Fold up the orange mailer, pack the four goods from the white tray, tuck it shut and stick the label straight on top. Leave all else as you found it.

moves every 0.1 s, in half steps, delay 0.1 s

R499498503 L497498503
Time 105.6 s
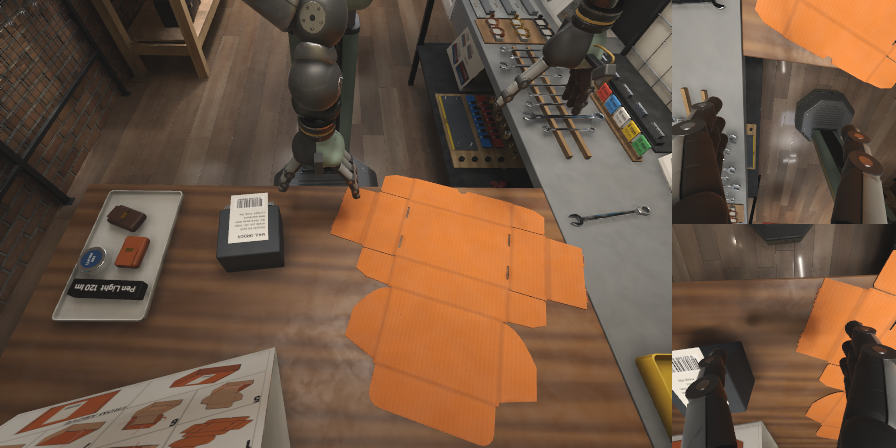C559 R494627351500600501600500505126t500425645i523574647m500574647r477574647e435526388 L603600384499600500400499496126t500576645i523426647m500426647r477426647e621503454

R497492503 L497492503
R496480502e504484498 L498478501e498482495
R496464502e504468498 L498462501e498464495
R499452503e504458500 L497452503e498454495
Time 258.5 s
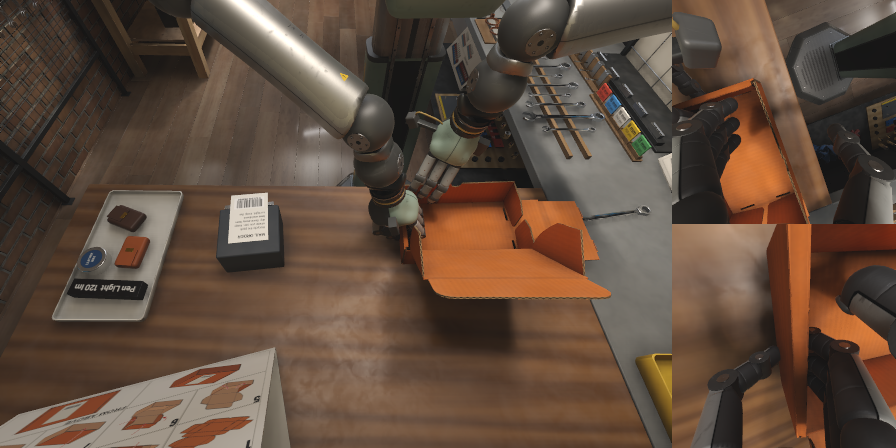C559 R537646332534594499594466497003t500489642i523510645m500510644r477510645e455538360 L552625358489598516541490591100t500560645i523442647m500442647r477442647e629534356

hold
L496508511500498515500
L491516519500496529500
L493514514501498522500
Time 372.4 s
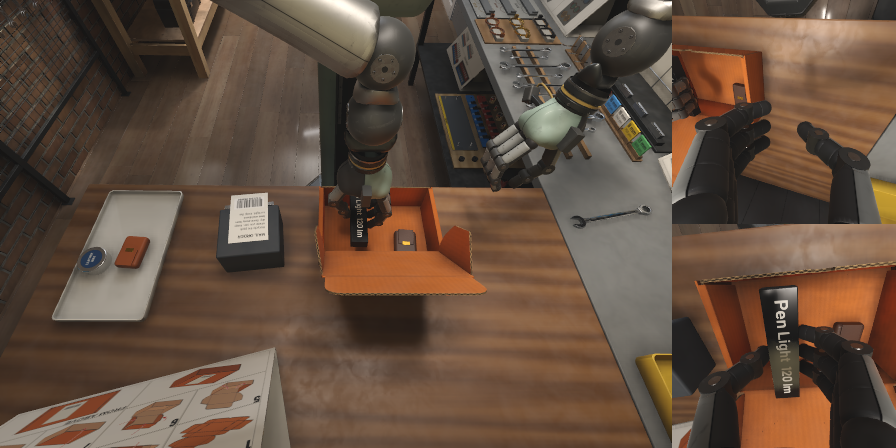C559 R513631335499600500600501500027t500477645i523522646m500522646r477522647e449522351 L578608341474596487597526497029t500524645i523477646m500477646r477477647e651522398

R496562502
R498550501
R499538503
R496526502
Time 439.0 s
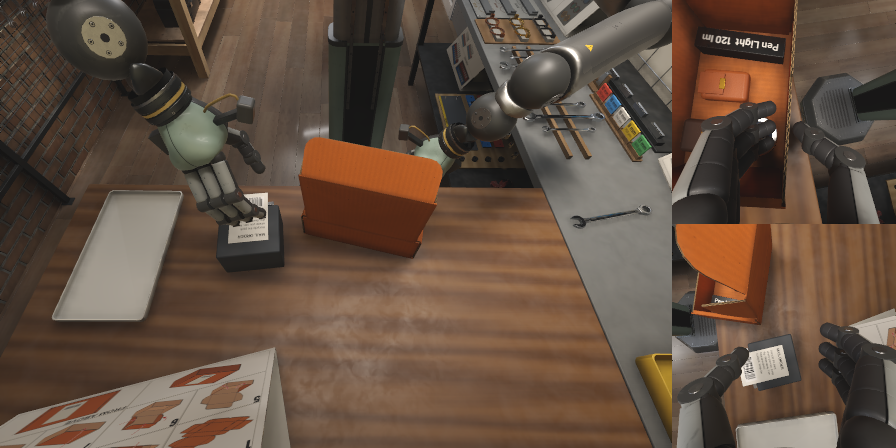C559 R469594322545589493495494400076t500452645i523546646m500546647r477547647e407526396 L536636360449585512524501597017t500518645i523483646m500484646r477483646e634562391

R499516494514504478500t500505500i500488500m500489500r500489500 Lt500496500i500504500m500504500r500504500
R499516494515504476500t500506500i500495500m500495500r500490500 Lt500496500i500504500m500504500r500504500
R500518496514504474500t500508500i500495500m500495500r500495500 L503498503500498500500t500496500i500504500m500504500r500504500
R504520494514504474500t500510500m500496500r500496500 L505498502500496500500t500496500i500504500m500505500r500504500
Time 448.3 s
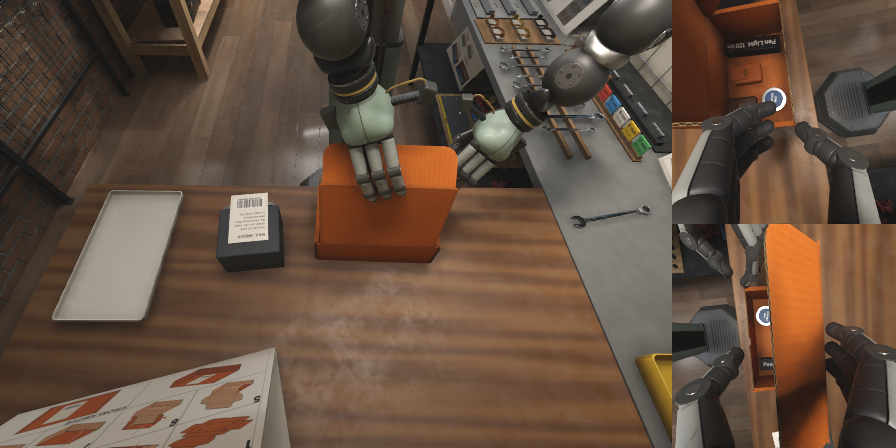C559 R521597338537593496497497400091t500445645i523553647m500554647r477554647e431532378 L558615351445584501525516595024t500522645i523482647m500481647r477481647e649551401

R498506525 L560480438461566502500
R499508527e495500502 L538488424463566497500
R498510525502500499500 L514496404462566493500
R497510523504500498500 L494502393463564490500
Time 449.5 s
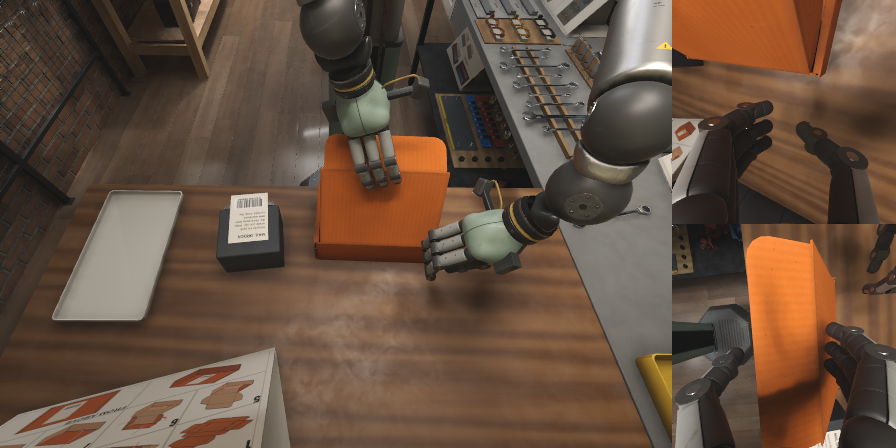C559 R521602347537593499497500400091t500445645i523553647m500554647r477554646e428534380 L545623304458591502591542498025t500523645i523479647m500480647r477480647e602538373

L442560517
L464554516
R502498504 L480542518
L489528520
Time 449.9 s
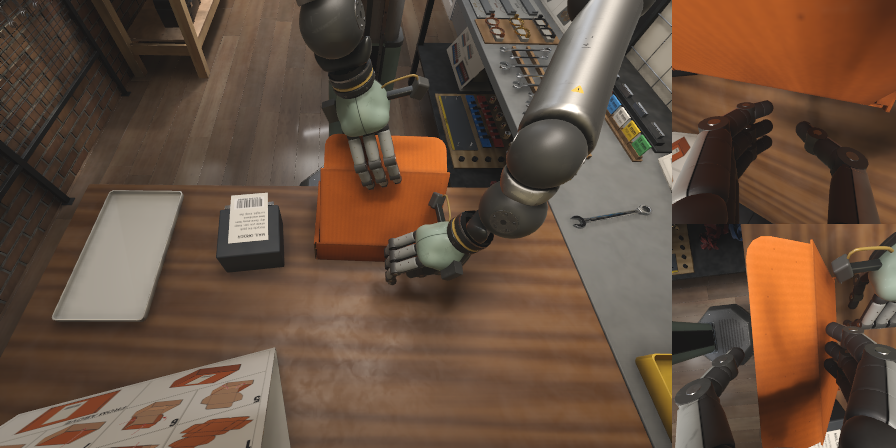C559 R521602347538593499497500400091t500445645i523553647m500554647r477554646e428534380 L534636307458591502591542497025t500523645i523479647m500480647r477480647e593546372

L497512517498500501500
hold
Rr500501500
hold
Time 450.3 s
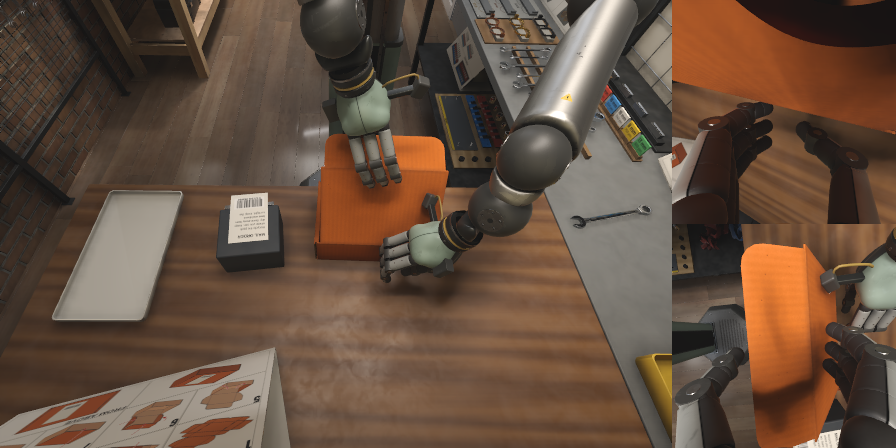C559 R521601348537593499497500400091t500445645i523553647m500554647r477553646e428534380 L533638309458591502591542497025t500523645i523479647m500480647r477480647e595549372

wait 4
R502500504
hold
R501498502
hold
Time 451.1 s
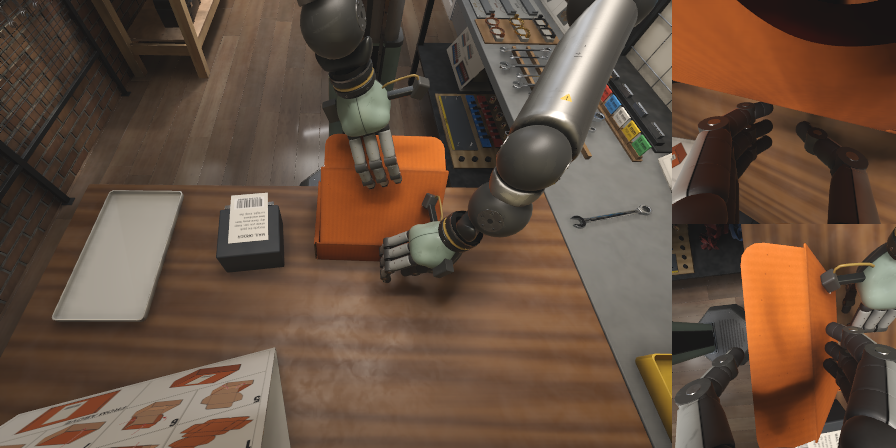C559 R521602348538593499497500400092t500445645i523553647m500554647r477554646e428534380 L533638309458591502591542497025t500523645i523479647m500480647r477480647e595549372

R501502508500496500500
R500508520503490501500
R499514527507490501500
R500520529511494500500
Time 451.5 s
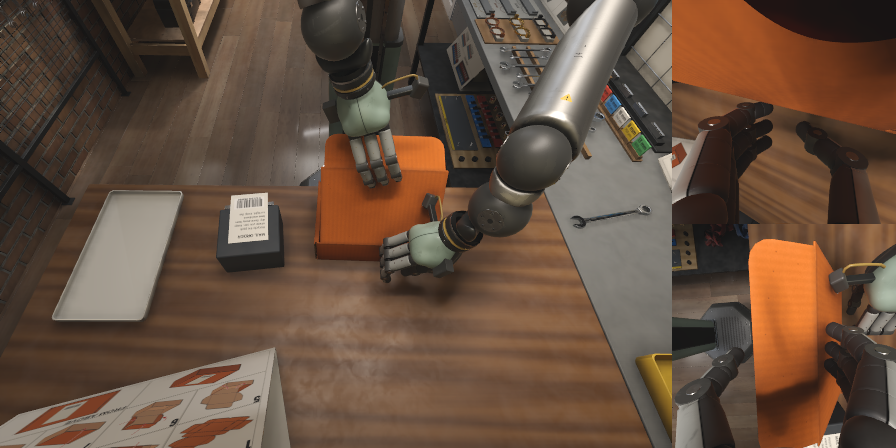C559 R521603349537593501500501400092t500445645i523553647m500554647r477554646e428535380 L533638309458591502591542497025t500523645i523479647m500480647r477480647e595549372

R502522523513498501500 L502498504
R500522515513500501500r500498501 L504498505500498500500
R502520510515500500500 L505498506
R501518502518500501500e519498489 L504498509
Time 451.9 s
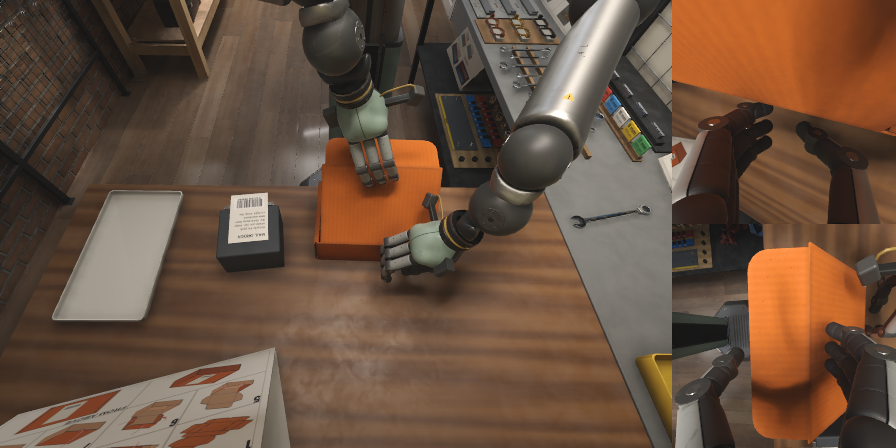C559 R521607354537592510503509400092t500445645i523553647m500554647r477555646e429538379 L533638309458591501591542497025t500523645i523479647m500480647r477480647e596549372

R500516496513500501500e517490490 L503498507
R500516491e513492494
R499512494500500500500e506496495
Rr500498500
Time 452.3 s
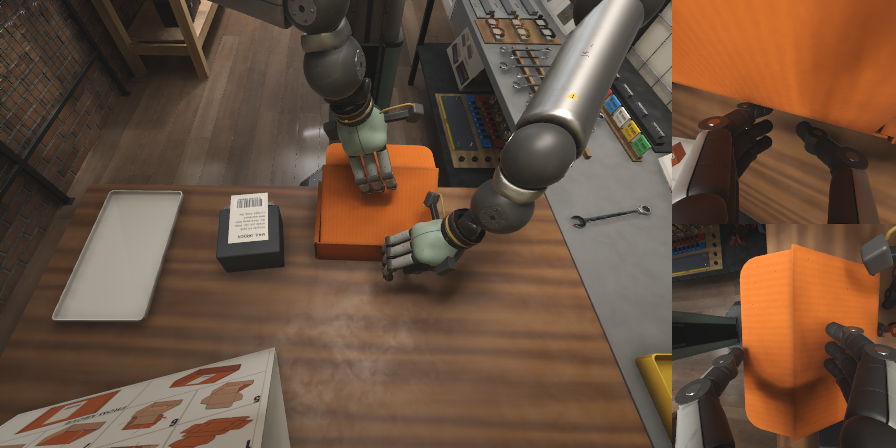C559 R521611353537591518503518402091t500445645i523553647m500554647r477554647e432537378 L534638309458591501591542498025t500523645i523479647m500480647r477480647e597549373

hold
L500498504
R501500502
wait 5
R500502496502500504500t500503500i500497500m500498499r500496500
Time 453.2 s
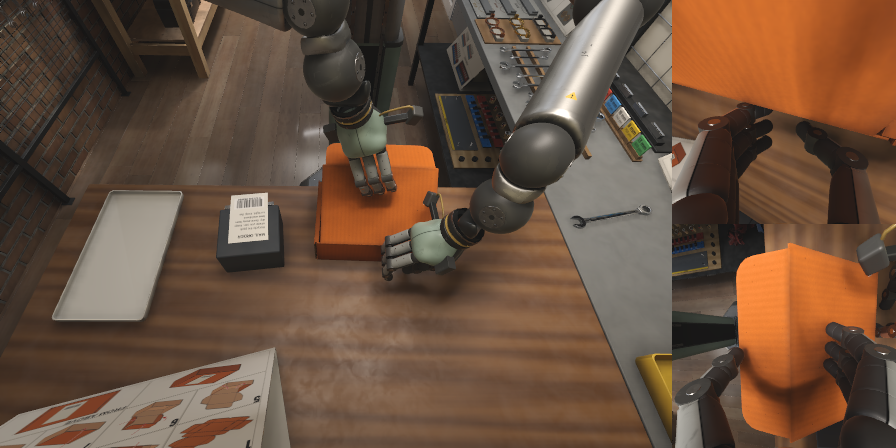C559 R521612352537591517503517402091t500445645i523553647m500554647r477554646e432536378 L534639310458591501591542498025t500523645i523479647m500480647r477480647e597549373

R501506487501500506500t500507500i500493500m500495499r500493500
R501508488496500506500t500510500i500490500m500492500r500490500 L502498504
R500508496490500502500t500510500i500489500m500490500r500488500
R499508498487500499500t500508500i500489500m500489500r500487500
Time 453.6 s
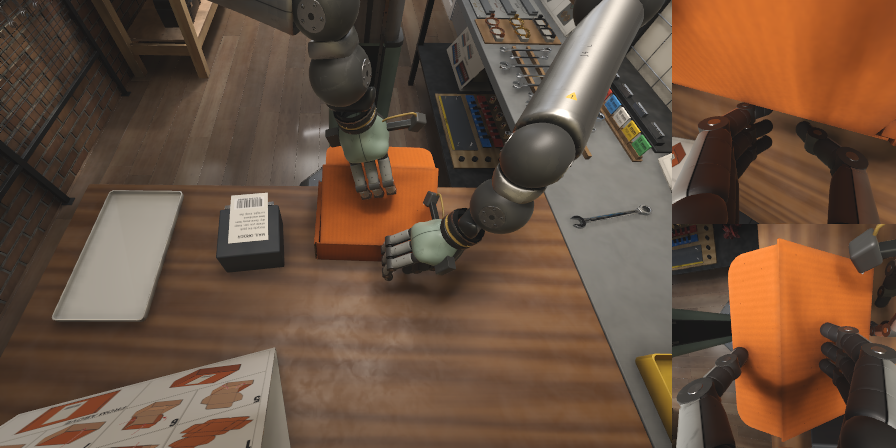C559 R521613350533593516503516401079t500451645i523546647m500548647r477547646e435536377 L534639310458591501591542498025t500523645i523479647m500480647r477480647e597549373

R499508498484500498500t500506500i500495500m500489500r500495500
R500508500482500499500t500506500i500495500m500495500r500495500
R500510500482500499500t500507500m500496500r500495500
R501510497484500498500t500503500i500495500m500496500
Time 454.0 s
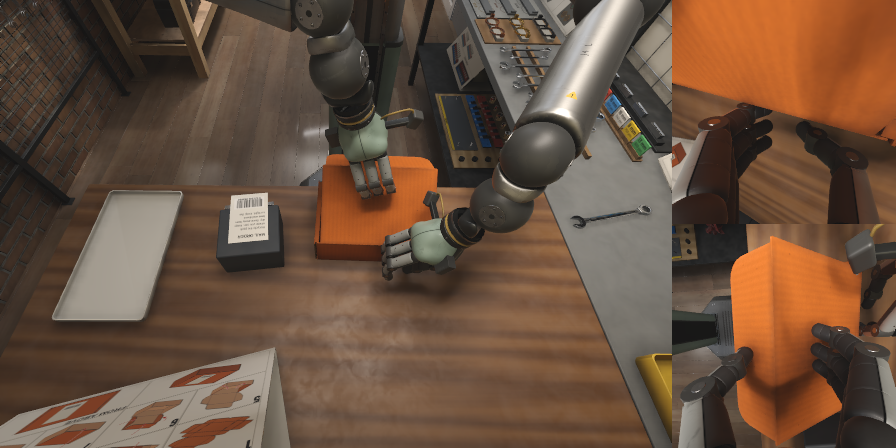C559 R521615349534594504503503400064t500456645i523538647m500538647r477540646e432537378 L534638310458591501591542498025t500523645i523479647m500480647r477480647e598549373

R501508493488500499500t500503500
R499508494488500499500t500505499i500496499m500496499r500496500
R500508496487500499500t500506499i500496499
R500506496487500501500m500498500r500497500
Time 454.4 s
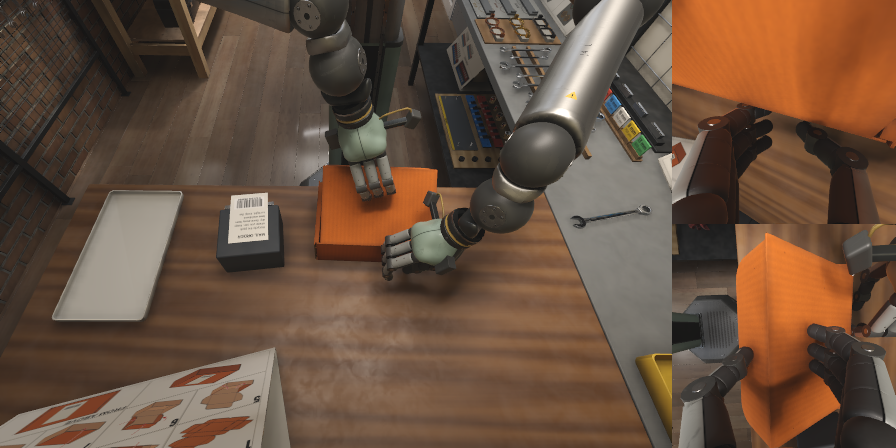C559 R521617347535594495503494400060t500456645i523533646m500534646r477536646e430538379 L534638310458591501591542498025t500523645i523479647m500480647r477480647e597549373

R500506496487502499500t500505500
R501512497478500499500
R500516500467500500500m500499500r500499500
R500518500458500499500t500506500i500505500m500503500r500502500e481518511
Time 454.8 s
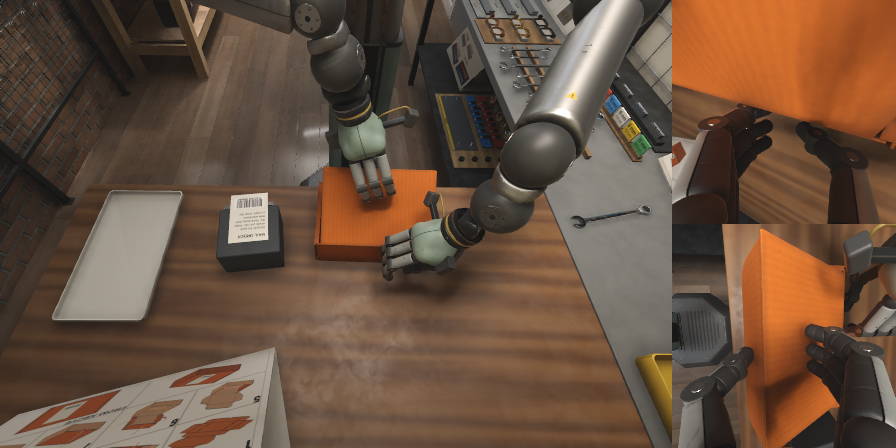C559 R521619347534592483503480402058t500457645i523531646m500532646r477534646e428539380 L534638310458591501591542498025t500523645i523479647m500480647r477480647e597549373

R500518500455500498500t500508500i500505501e479522512
R500514500462502498500t500509500e483524510 Li500499500
R500510500473502499500t500509500m500502500
R500506500t500509500
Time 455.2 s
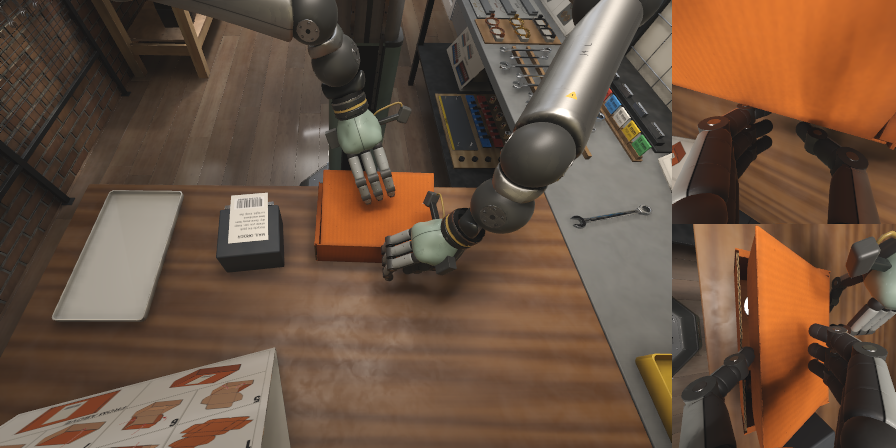C559 R521622347535584458503454411058t500459645i523536647m500535646r477535646e424543382 L534638309458591501591542498025t500523645i523479647m500480647r477480647e597549373

R501504502500500500500t500509500
R500502500504500500500
Rt500507500
hold
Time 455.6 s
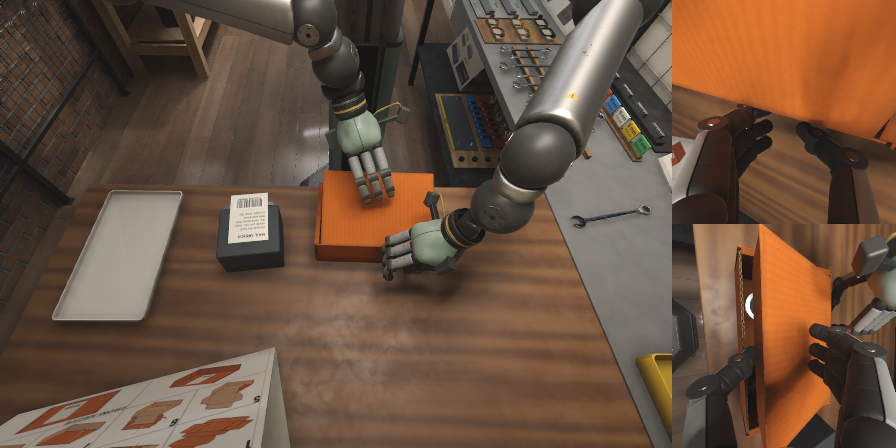C559 R521623348535584458503454411055t500463645i523536647m500536646r477535646e423545382 L534638309458591501591542498026t500523645i523479647m500480647r477480647e597549373

hold
R501498497
Rt500505499
hold
R501498502500500500500t500504499 L501498502500500500500
Li500498500
L500498504
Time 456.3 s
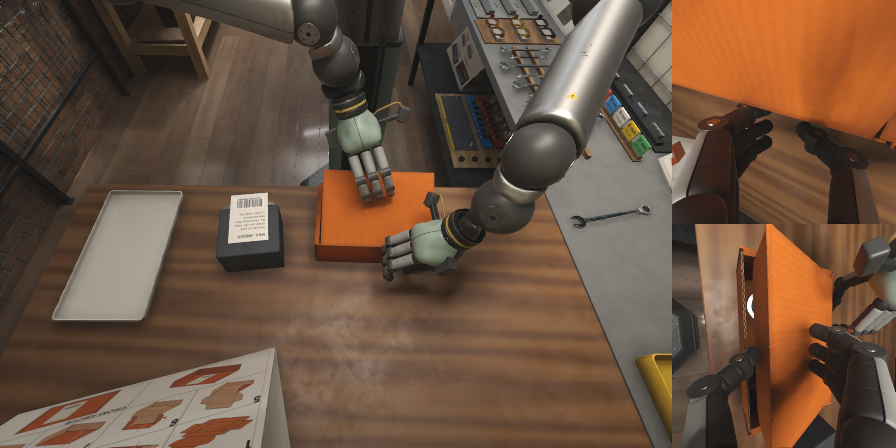C559 R521623348535584459503455411053t500465645i523536647m500536646r477535646e423544382 L534638309458591501591542499026t500523645i523479647m500480647r477480647e597549373

Rt500502500
Rt500501500
R498500496
R499500492496502500500t500500501
R499500492
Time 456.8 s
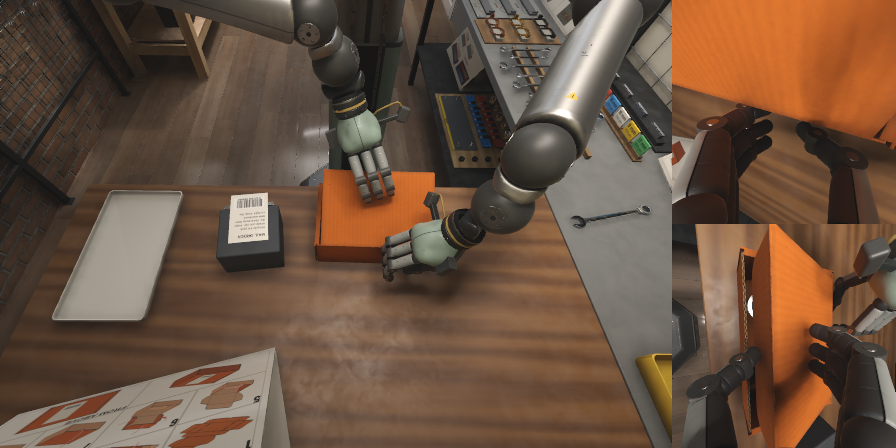C559 R521623348535584459503455411053t500465645i523536647m500536646r477535646e423544382 L534638309458591501591542498026t500523645i523479646m500480647r477480647e597549373

Rt500501500 Li500499501
Rt500501500
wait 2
R500502504 L499498503
R500504511t500503499
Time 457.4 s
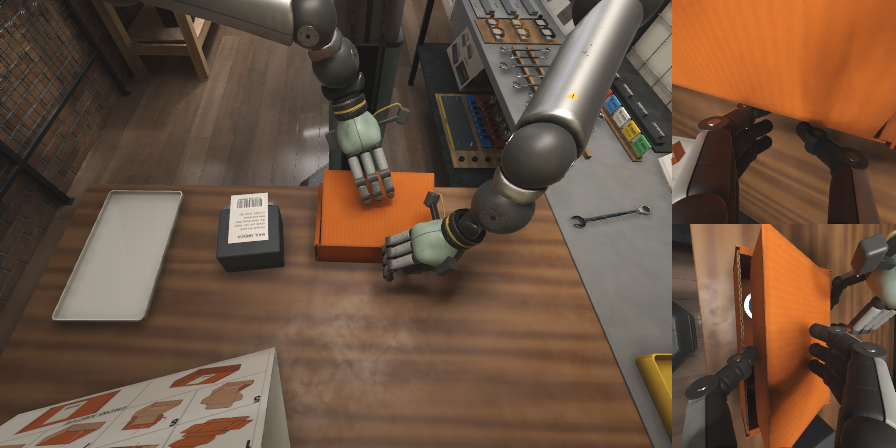C559 R521623347535583457502454411056t500462645i523536647m500536646r477535646e423545383 L534638309458591501591542498026t500523645i523479647m500480647r477480647e597549373

R500506515503500501500
R501506517505500502500 Li500499500
R501506522515502504500t500502500
R503506527524502505500r500497500
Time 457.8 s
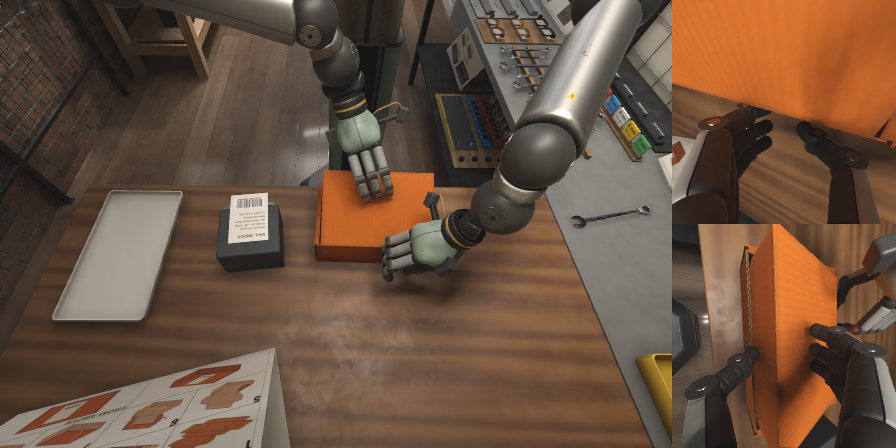C559 R521624350535584459502455411055t500463644i523536647m500536646r477539646e424545382 L534638309458591501591542498026t500523645i523479647m500480647r477480647e597549372

R503508527525502506500t500499500r500495500 Li500500499
R502512528521502508500r500494500 Li500501500
R503520525517502508500r500493500 Li500501500
R503524521510502507500r500492500
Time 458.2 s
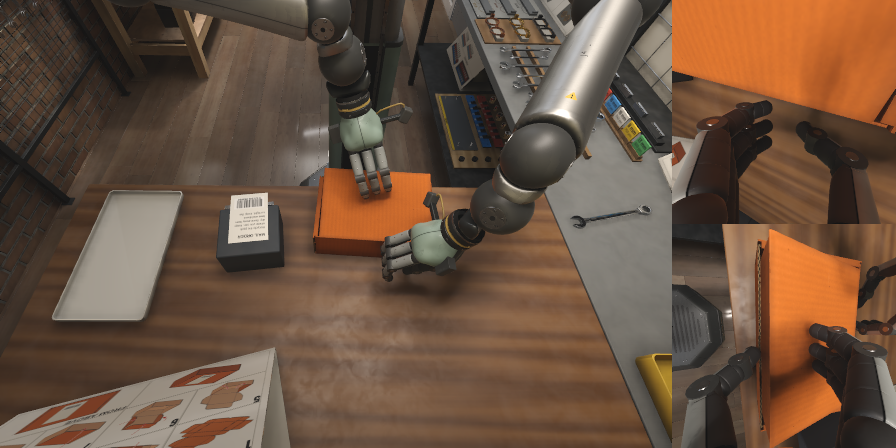C559 R521626356530591473503470404054t500464644i523536647m500536646r477540647e428544380 L534638309458591501591542498026t500523645i523478647m500480647r477480647e597549372

R502520514504502505500e518500492 L499498503
R501512506r500493500e507502497 L501494502
R500508504e500506500 L505478491
R500502504 L510458482
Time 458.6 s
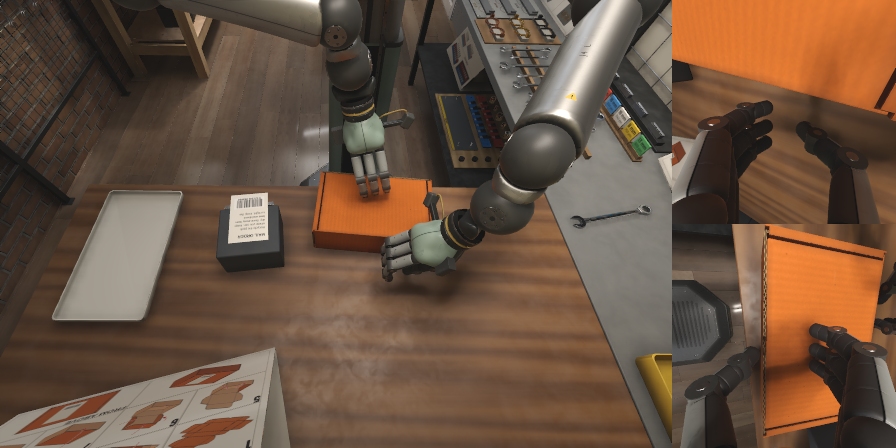C559 R522630358526593476502474403055t500463644i523536647m500536646r477536647e432544378 L534638309458591501591542498026t500523645i523479647m500480647r477480647e597549372

R498480501502500499500 L521436484
R494454496504500498500r500496499 L533424491
R477436473510500493500r500501500 L547418503
R456436452517502488500r500504500 L551422512
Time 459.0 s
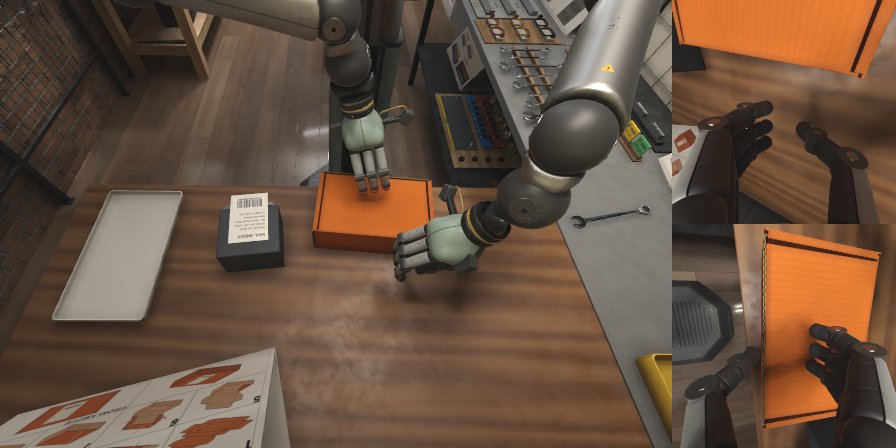C559 R521626358527594477502476403055t500463644i523536647m500536646r477532647e430542379 L538626305458591501591542498026t500523645i523479647m500480647r477480647e598542372

R443444436520502486500 L546436514
R438456431522502486500 L534454513
R443464438519502485500 L521474508
R456472452515502489500e486488508
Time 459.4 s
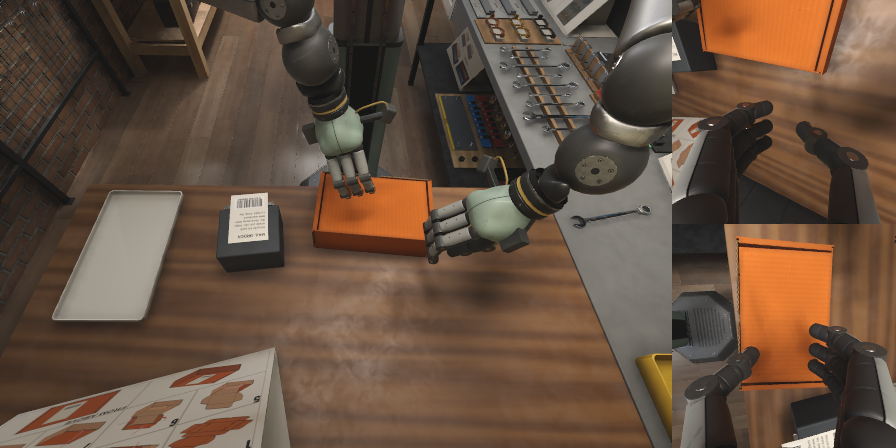C559 R512615347534593488500487401055t500463644i523536647m500536646r477535647e419538385 L547613307457591501590543498026t500523645i523479647m500480647r477480647e609534375

R468480464510502493500e494486501
R478486475506502495500
R489492490
R497494499502500499500
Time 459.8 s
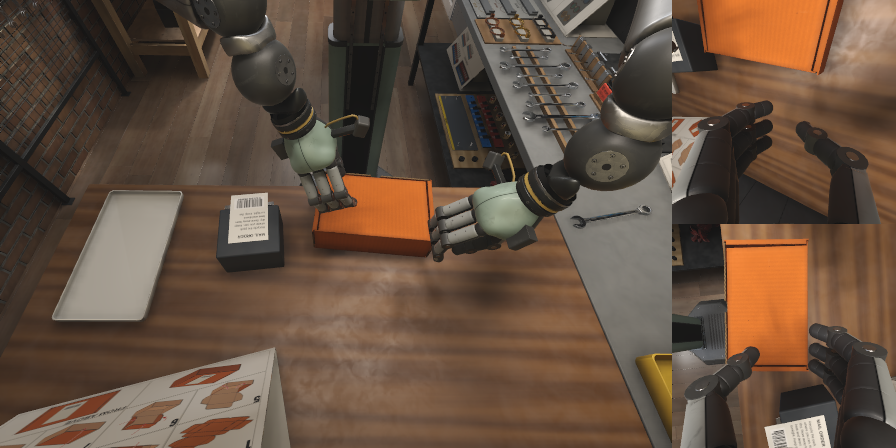C559 R502610336542591498497499400055t500463644i523536647m500536646r477535647e416536387 L549611307458591501591542498026t500523645i523479647m500480647r477480647e609534375

R499498503
hold
B499500500
B491500500
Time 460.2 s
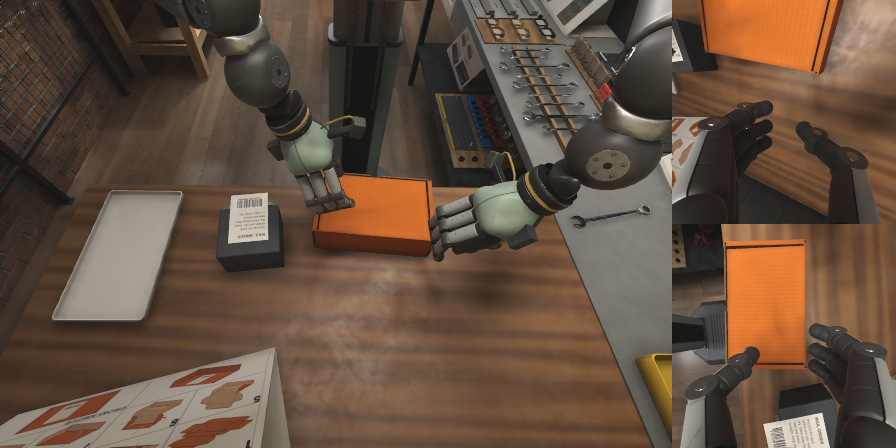C559 R502610336542591499497500400055t500463644i523536647m500536646r477535647e416536387 L549611307457591501590543498026t500523645i523479647m500480647r477480647e609534375

B480500500
B473500500
B477500500
hold
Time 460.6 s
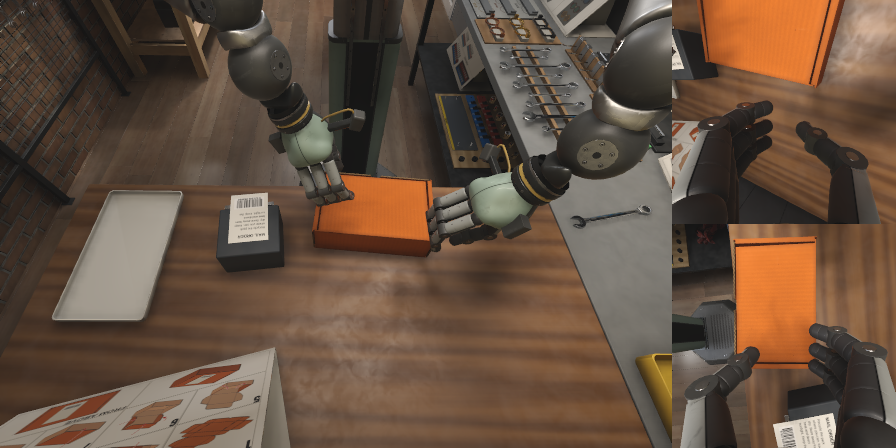C559 R502610341542591499497500400055t500463644i523536647m500536646r477535647e416535394 L549612312458591502590543498026t500523645i523479647m500480647r477480647e610534382

hold
hold
hold
hold
